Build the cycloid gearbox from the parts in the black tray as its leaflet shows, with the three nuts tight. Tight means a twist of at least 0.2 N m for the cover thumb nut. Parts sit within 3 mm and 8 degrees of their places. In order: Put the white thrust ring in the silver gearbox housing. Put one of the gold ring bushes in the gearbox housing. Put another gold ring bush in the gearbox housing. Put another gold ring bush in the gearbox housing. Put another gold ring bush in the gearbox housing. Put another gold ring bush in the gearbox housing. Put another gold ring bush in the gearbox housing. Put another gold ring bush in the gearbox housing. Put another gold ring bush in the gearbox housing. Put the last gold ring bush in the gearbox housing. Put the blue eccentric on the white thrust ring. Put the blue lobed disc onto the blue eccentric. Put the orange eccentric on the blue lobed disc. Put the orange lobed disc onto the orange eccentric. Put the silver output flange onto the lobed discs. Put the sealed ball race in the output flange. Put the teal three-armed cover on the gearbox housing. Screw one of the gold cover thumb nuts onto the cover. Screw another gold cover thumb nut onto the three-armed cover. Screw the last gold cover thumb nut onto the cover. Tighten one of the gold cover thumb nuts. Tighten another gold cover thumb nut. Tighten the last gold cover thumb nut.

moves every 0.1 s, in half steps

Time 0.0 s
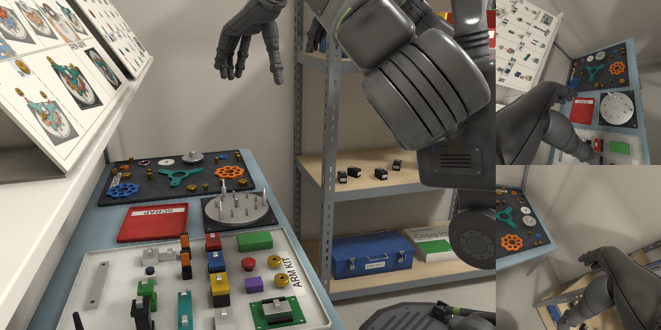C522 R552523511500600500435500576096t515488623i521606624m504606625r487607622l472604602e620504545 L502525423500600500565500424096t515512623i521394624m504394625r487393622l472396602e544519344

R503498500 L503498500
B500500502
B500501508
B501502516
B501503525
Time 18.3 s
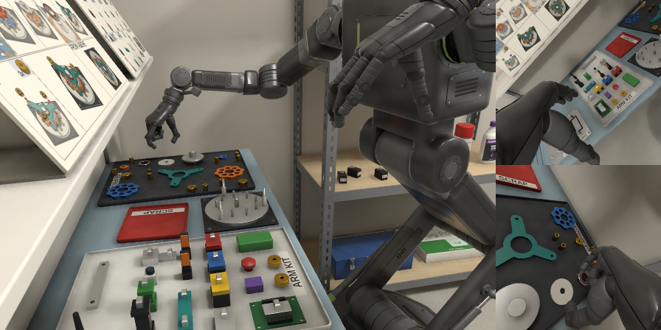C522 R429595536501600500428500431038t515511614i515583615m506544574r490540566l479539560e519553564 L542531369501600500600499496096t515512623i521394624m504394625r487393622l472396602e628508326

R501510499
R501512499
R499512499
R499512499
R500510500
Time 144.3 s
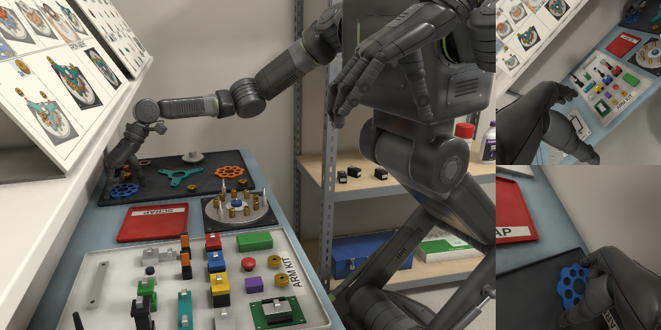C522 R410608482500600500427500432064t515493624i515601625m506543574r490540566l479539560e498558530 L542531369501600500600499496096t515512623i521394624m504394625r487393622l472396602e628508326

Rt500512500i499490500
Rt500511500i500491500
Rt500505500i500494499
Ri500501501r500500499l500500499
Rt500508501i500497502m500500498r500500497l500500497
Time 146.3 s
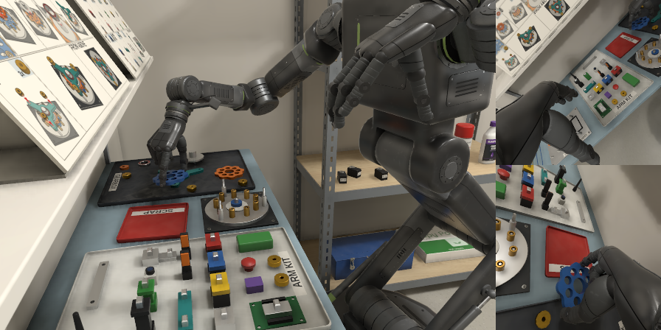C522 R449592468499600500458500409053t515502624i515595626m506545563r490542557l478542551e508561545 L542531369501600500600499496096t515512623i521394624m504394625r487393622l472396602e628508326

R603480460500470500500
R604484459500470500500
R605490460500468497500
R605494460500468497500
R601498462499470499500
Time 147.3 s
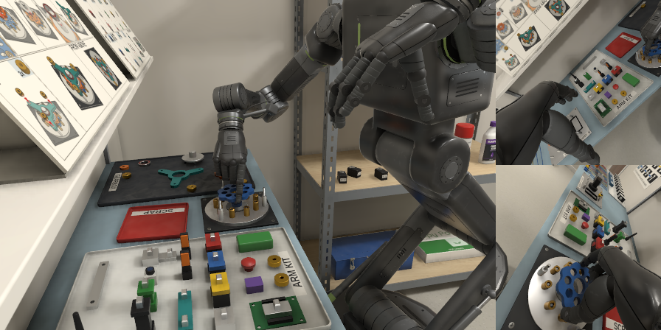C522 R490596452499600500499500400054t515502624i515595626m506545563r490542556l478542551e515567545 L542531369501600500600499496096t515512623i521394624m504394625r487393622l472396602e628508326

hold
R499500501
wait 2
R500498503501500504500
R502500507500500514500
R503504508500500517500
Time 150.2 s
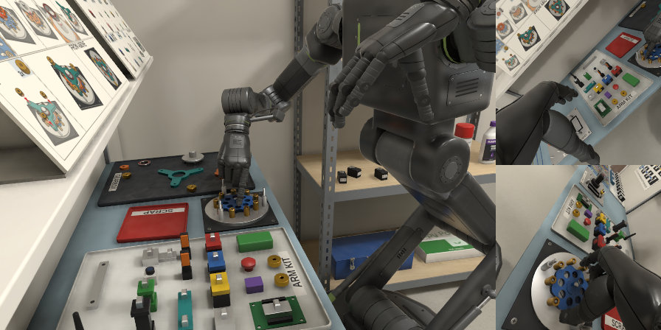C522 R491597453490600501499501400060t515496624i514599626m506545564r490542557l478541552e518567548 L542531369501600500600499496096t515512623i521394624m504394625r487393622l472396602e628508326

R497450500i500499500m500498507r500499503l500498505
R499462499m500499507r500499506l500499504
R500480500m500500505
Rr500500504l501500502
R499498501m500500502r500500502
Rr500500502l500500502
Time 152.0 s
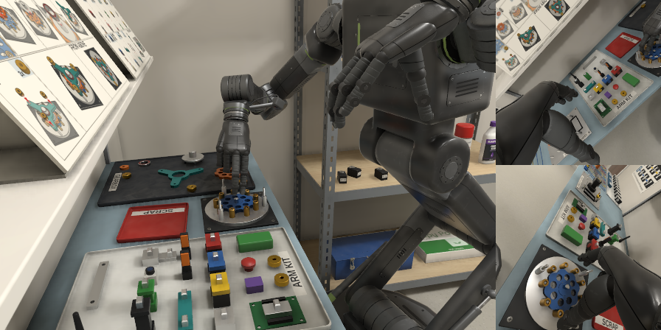C522 R491591453490600501499501400096t515488623i524606624m506606625r490540566l478540559e515565547 L542531369501600500600499496096t515512623i521394624m504394625r487393622l472396602e628508326

R479492516499506499500t500508501i500492501m500488500
R458486532499512499500t500512501i500489501m500488500
R436488552497520500500t500513501i500488500m500488500e509480534
R416496566497526500500i500489500m500488500
R408502575497528500500i500489500m500488500
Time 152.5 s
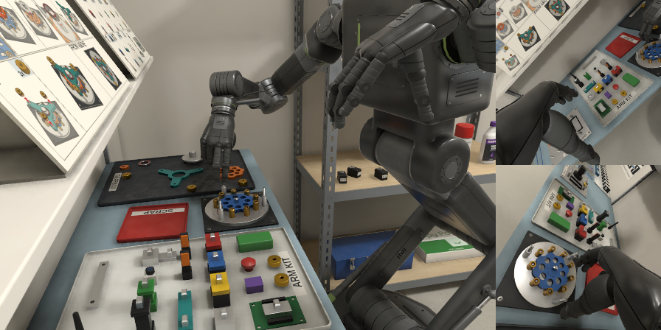C522 R479589462491600500486499401070t515504626i523589626m506587625r490540566l478540559e516561553 L542531369501600500600499496096t515512623i521394624m504394625r487393622l472396602e628508326

R405504575497528500500t500503498i500489500m500488500
R406506574497528500500t500508499i500489500m500488500
R406510574499530501500t500510500i500489500m500495500
R406512574499530501500t500512500i500495500m500495500
R406514574496528501500t500511500i500495500
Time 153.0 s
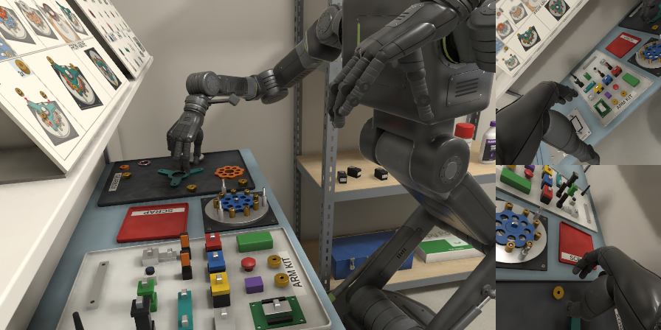C522 R455591481491600500462497408044t515514625i523573626m506573625r490540566l478540559e518556560 L542531369501600500600499496096t515512623i521394624m504394625r487393622l472396602e628508326

R408514572496528501500t500500499m500499500
R408516572497528500500t500503499i500495499m500496499r500500499l501500499
R406514574499528501500t500504500i500499500m500499500r499500500l500499501
R408516572499528501500t500504501i500501500r500500501
R409514571499528501500t500500501i500501500r500500501l500500501
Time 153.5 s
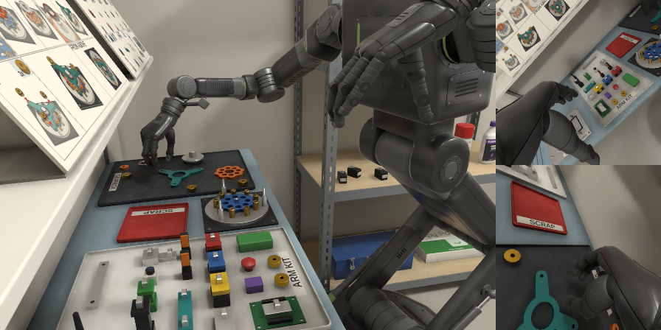C522 R432595500491600499441494420033t515521624i523570625m506570625r490540566l478539560e515555559 L542531369501600500600499496096t515512623i521394624m504394625r487393622l472396602e628508326

R408514572497530500500t500503500i500498500m500498500r500500499l501500499
R406514574496530501500t500502500i500501500m500501500r500500499l501500500
R408514569497528503500i500501500m500501500
R406514571499528501500
R411514569499528501500
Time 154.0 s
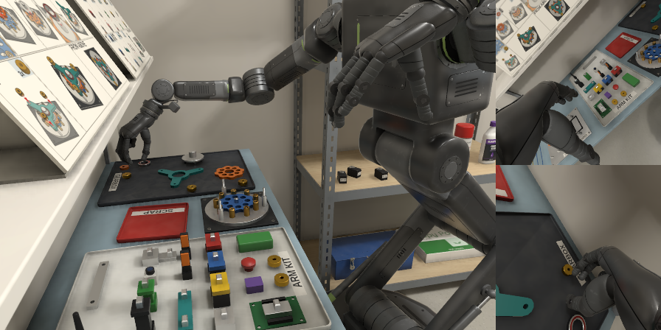C522 R408599518491600498423491437032t515523625i523570625m506570625r490540566l479539560e505554550 L542531369501600500600499496096t515512623i521394624m504394625r487393622l472396602e628508326

R426512556499524501500
R447508540500516500500
R472504520501508501500
hold
R500498500
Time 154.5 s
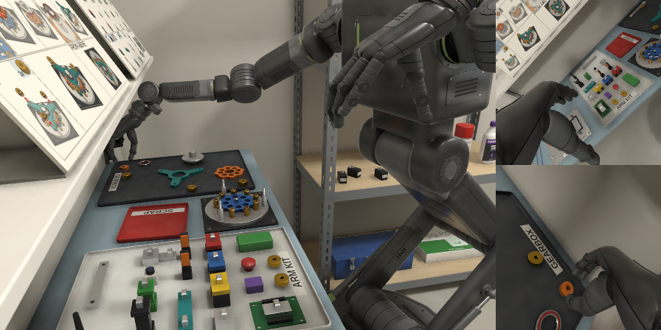C522 R396601527491600498415491448032t515523625i523570625m506570625r490540566l479539560e497549542 L542531369501600500600499496096t515512623i521394624m504394625r487393622l472396602e628508326

hold
hold
hold
R501518499
R501534496
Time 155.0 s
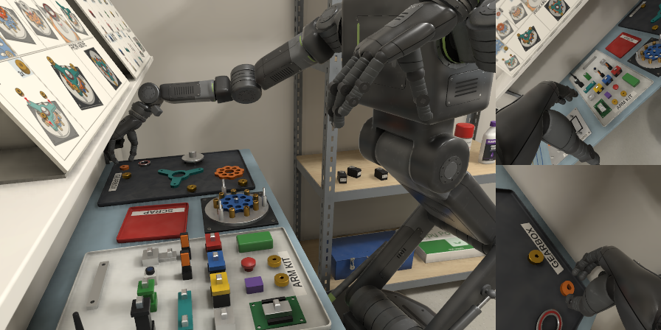C522 R397603527490599499415491448032t515523625i523570625m506570625r490540566l479539560e497550542 L542531369501600500600499496096t515512623i521394624m504394625r487393622l472396602e628508326

R501536496
R500520497
R500508500
hold
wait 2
Rt500505500i500495500m500495500
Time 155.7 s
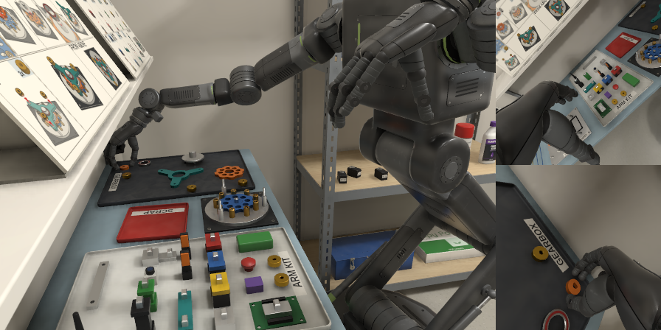C522 R397607527490599498415491448032t515523624i523570625m506570625r490540566l479539560e496551539 L542531369501600500600499496096t515512623i521394624m504394625r487393622l472396602e628508326

hold
Rt500506500i500495500m500495500
Rt500506500i500495500m500495500
Rt500506500
Rt500503499i500499500m500499500
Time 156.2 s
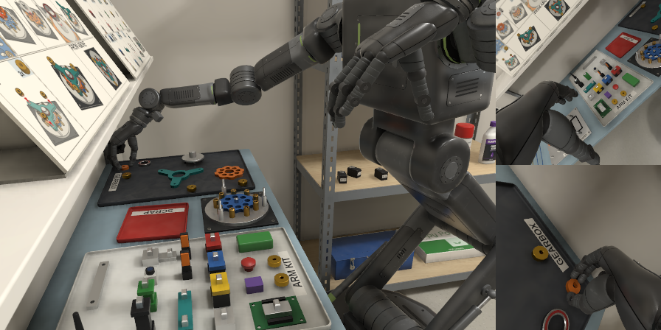C522 R397606527490599498415491448021t515527625i524563626m506563626r490540566l479539560e496551539 L542531369501600500600499496096t515512623i521394624m504394625r487393622l472396602e628508326

Rt500504498m500500499r500500499l500500499
Rr500500498l500500498
Rr500500497
Rt500503500l500501498
hold
hold
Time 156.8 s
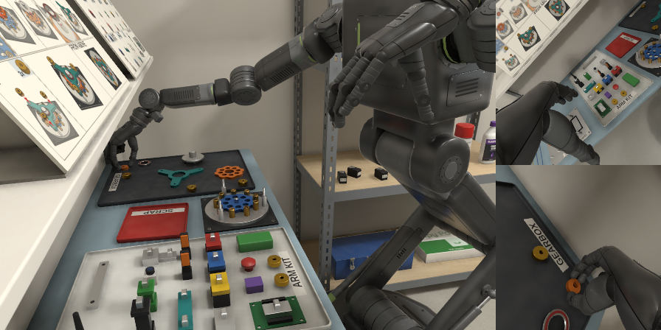C522 R397607527490599498415490448021t515527624i524564626m506564625r490540563l479540557e496551539 L542531369501600500600499496096t515512623i521394624m504394625r487393622l472396602e628508326

hold
Re500494508
Re500488514
Re500486514
Re499488513
hold
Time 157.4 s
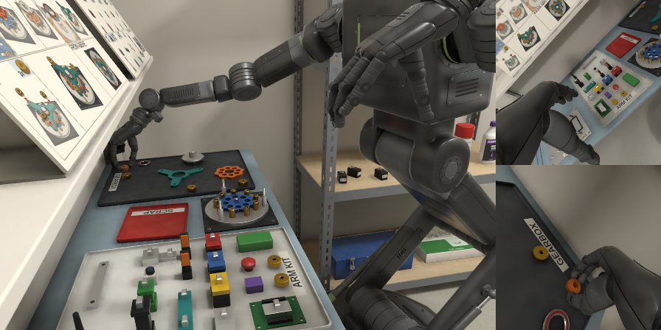C522 R397607527490599499415491448021t515528624i524564626m506564625r490540563l479540557e496548542 L542531369501600500600499496096t515512623i521394624m504394625r487393622l472396602e628508326

R500502500
R503490500
R504472499
R517462488500506500500
R538464467500516500500t501503500i500499500m500497500r500501499
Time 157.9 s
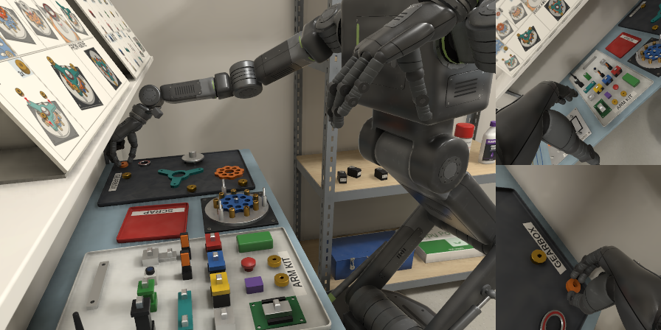C522 R397603527490599499415491448020t515529624i524563626m506564625r490540563l479540557e498547546 L542531369501600500600499496096t515512623i521394624m504394625r487393622l472396602e627508326

R559474451499524499500
R571482441499532499500i500498499m500497499
R575486437499536499500t500503499m500496498
R578486431499538499500m500496499
R581484428499540499500
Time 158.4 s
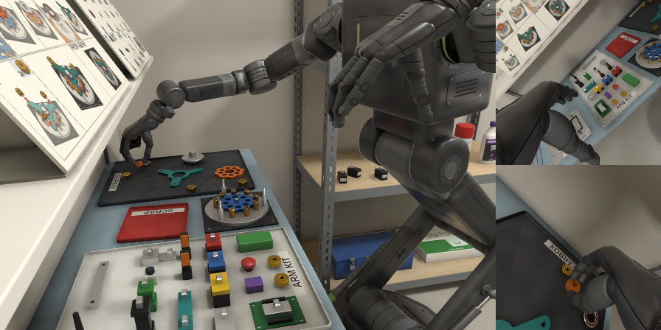C522 R415598512490600502404491473018t516529624i523561625m506564626r490541562l479540557e509548559 L542531369501600500600499496096t515512623i521394624m504394625r487393622l472396602e627508326

R581484428499540499500
R582484427499540499500
R582484429499540499500
R584484428501540499500
R584486428500540497500
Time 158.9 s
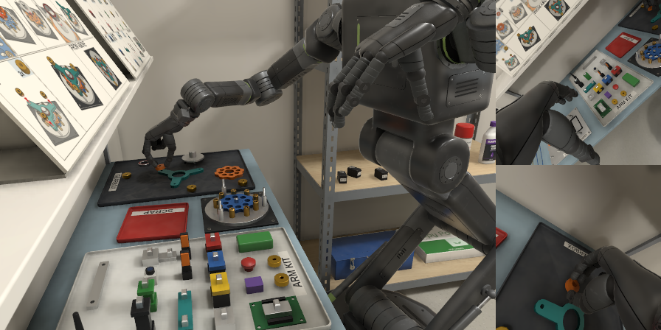C522 R436594494491600504401491508018t516529624i524561625m506564626r490541562l479540557e512557554 L542531369501600500600499496096t515512623i521394624m504394625r487393622l472396602e627508326

R582486427500540497500
R582486427500540497500
R575486434503536497500
R553490454503526497500
R531494471500516497500
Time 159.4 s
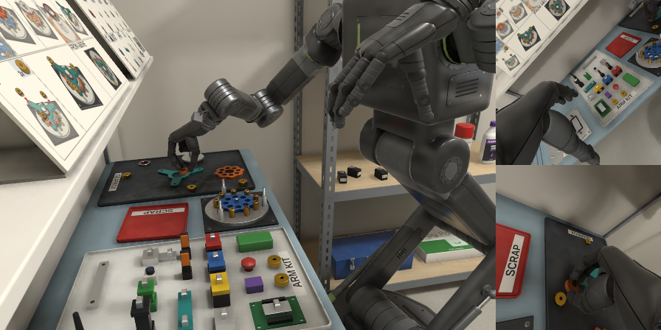C522 R455591478493600507408491538018t516529624i524561625m506564626r490541562l479540557e510569535 L542531369501600500600499496096t515512623i521394624m504394625r487393622l472396602e627508326

R520496483500510497500e493502476
R517498486500508497500e488496483
R515492470499504499500e457462495
R516494466497502500500e418410513
R517496488501508499500e408378523
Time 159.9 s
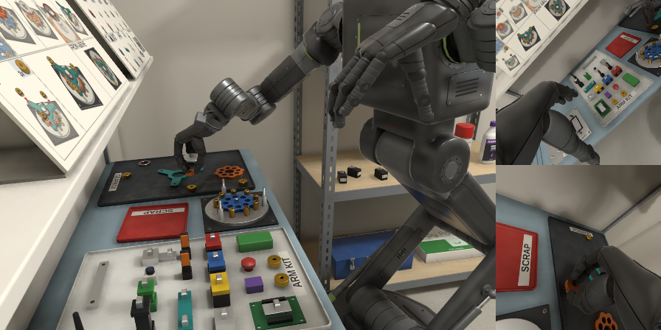C522 R460589471493600506410491543018t516529624i524561625m506564626r490541562l479540557e501561533 L542531369501600500600499496096t515512623i521394624m504394625r487393622l472396602e628508326

R518502501501512496500e427392512
R520498497501514496500e443410492
R532496478500516497500e439404463
R543492467500522497500e438396434
R550492460501526499500e446404415
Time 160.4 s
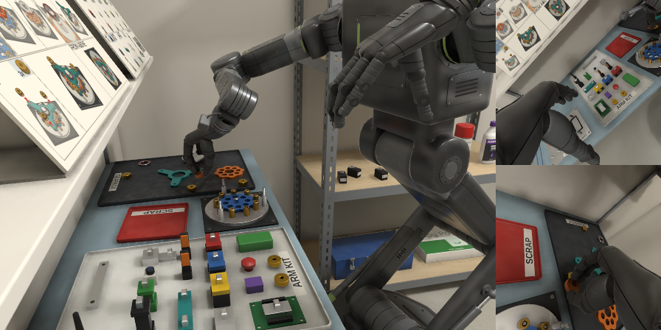C522 R467590467495600507417492555018t516529624i524561625m506564626r490541562l479540557e485536528 L542531369501600500600499496096t515512623i521394624m504394625r487393622l472396602e628508326

R563494447501532499500e459414387
R574500438501536499500e473432370
R577516435503536500500e489458367
R571532441503532500500e502482380
R552542458501524499500e508494408
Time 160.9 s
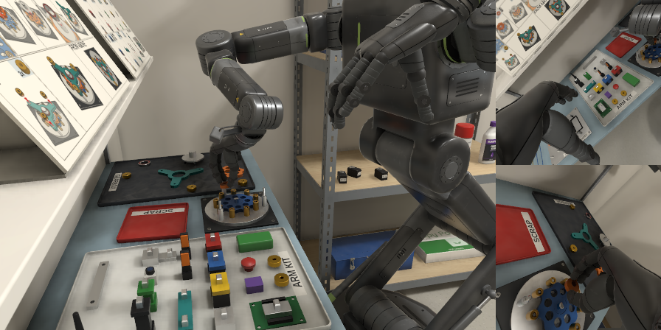C522 R484592453497599510436490576018t516529624i524561625m506564626r490541562l479540557e479522498 L542531369501600500600499496096t515512623i521394624m504394625r487393622l472396602e628508326

R531542477500514500500e509500442
R514526491e505500472
Rt499501500m500501500
R500498503500500500500t499500501i500500501r500499504l500499503
Rt500501500i500501500m500499500r500499503l500499502
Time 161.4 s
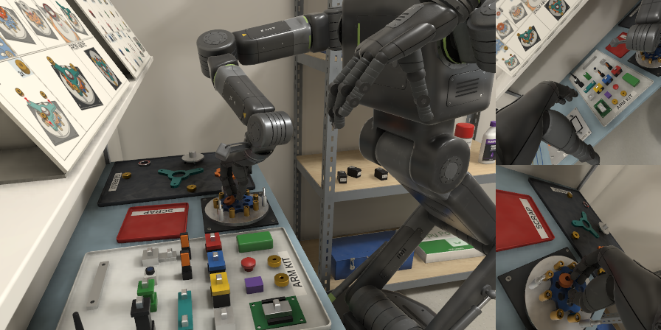C522 R488598450497599511441489580014t515532624i524561625m506561625r490541563l479540557e480522490 L542531369501600500600499496096t515512623i521394624m504394625r487393622l472396602e627508326

Ri500500501r500500501l500500501
Rt500502500i500499500m500499500r500501498l501501499
Rt500501500l501501498
Rt500498501i500501500m500503501r500500502l500500501
R497494500501502496500t500492500i500507500m500508500r500500502
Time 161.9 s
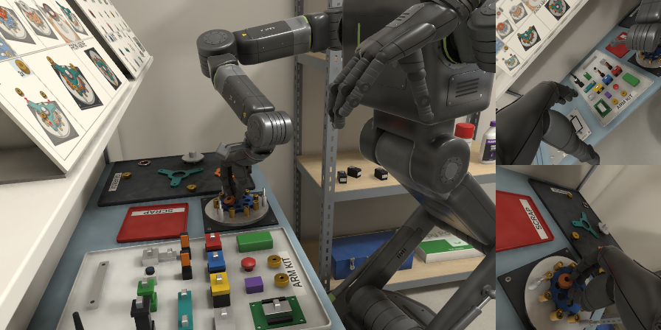C522 R488598450497599511441489580013t515533624i524561625m506561625r490541564l479540558e480521490 L542531369501600500600499496096t515512623i521394624m504394625r487393622l472396602e627508326

R493490499504506490500t500489500i500511500m500511500e499486499
R486490497505514483500r500499501e498476493
R480496495508518474500e500484492
R477502495509522470500e501498490
R477504495509522467500e504494482
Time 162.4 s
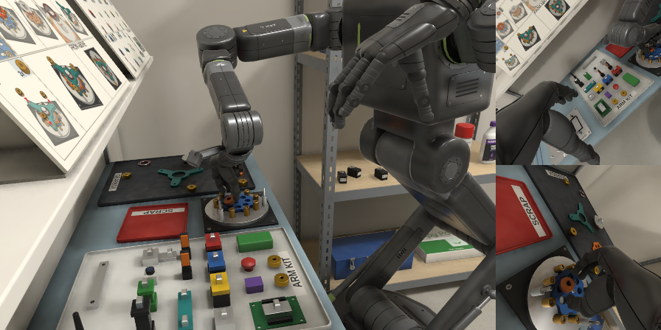C522 R485597449515598516450494586034t515522624i524572625m506572625r490540566l478539559e480519488 L542531369501600500600499496096t515512623i521394624m504394625r487393622l472396602e627508326

R477504495509522470500e505496480
R479502496509520473500e507506479
R487502499505514480500
R494500500
hold
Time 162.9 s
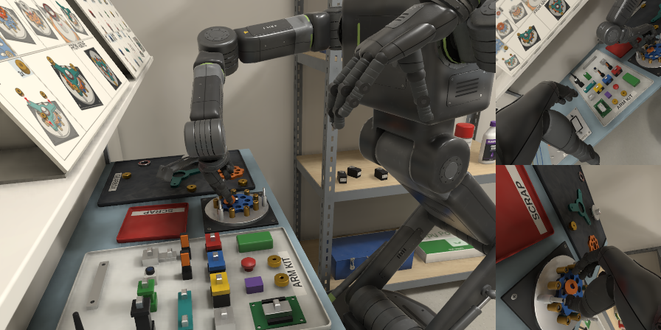C522 R482597448537591518462497592034t515522624i524572625m506572625r490540566l478539559e481519485 L542531369501600500600499496096t515512623i521394624m504394625r487393622l472396602e627508326

hold
hold
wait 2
R499498504
hold
hold
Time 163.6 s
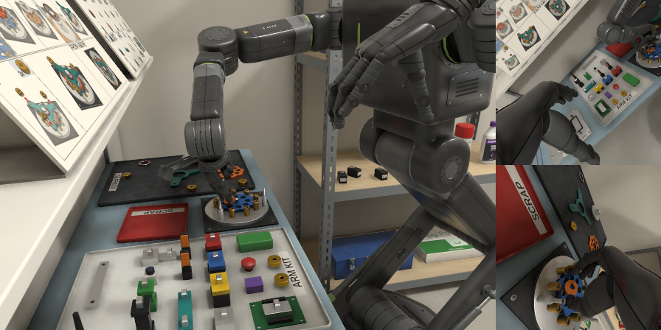C522 R482597448536592518462497592034t515522624i524572625m506572625r490540566l478539559e481519485 L542531369501600500600499496096t515512623i521394624m504394625r487393622l472396602e627508326

hold
R501500501
R503504503501500499500
R504508504
R506510506
R506510503
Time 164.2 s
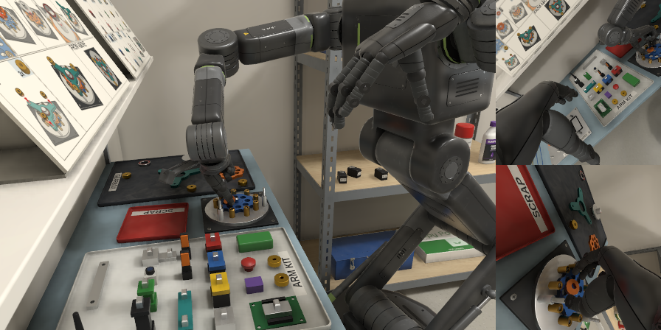C522 R482599448537591518461497592034t515522624i524572625m506572625r490540566l478539559e482521485 L542531369501600500600499496096t515512623i521394624m504394625r487393622l472396602e627508326

R506508503
R506508503499500499500
R506508506
R504506504
hold
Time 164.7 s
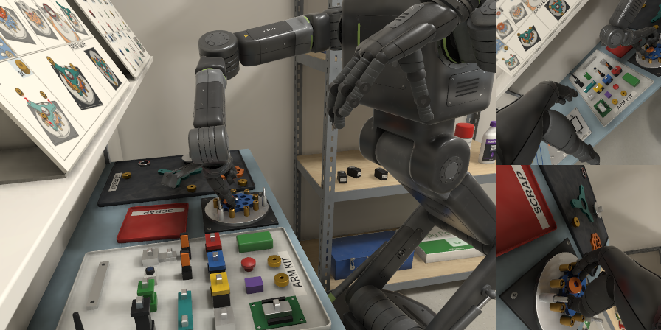C522 R483601449537591518461497592034t515522624i524572625m506572625r490540566l478539559e482522485 L542531369501600500600499496096t515512623i521394624m504394625r487393622l472396602e627508326

R501498501
hold
hold
hold
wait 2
R503500503497498511500
